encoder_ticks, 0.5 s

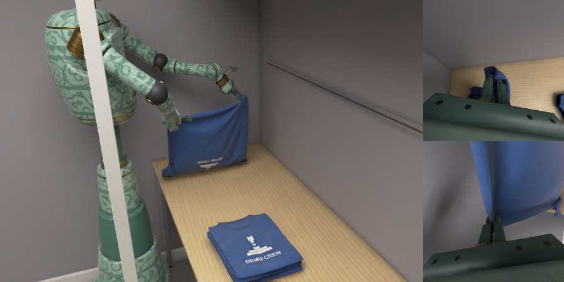R joints 54 10 -119 75 24 18 101, 286 137 371, -8 92 -39, 18 -38 -91, 4. L joints 43 18 -44 60 29 -58 45, 655 222 442, 70 5 -72, -7 -99 -13, 6. Torso joints 754. Base. Camera 404 -1722 1072, 4 91 -41, 100 -6 -4
2662,2161,697,2906,2315,2256,3194,4,2540,2251,1542,2734,2373,1387,2556,6,754,0,0,2048

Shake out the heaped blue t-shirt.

2663,2162,692,2902,2314,2258,3194,4,2537,2249,1538,2728,2362,1412,2551,7,754,0,0,2048
